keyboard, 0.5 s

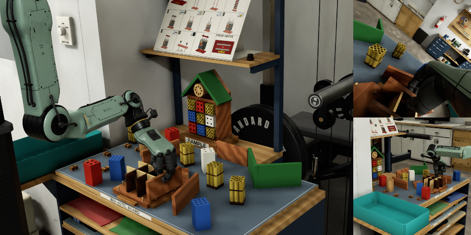R -79 671 1419, 2 100 -3, 71 -4 -71, 7, tips 19 41 148, 30 66 150, 8 67 150, -14 52 68. Base. Camera 1473, -2 32 95, 100 6 0

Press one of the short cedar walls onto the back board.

> f15 x7 thumb 3 23 -13 index -3 -12 -5 middle -1 -11 -7 ring 0 -1 0
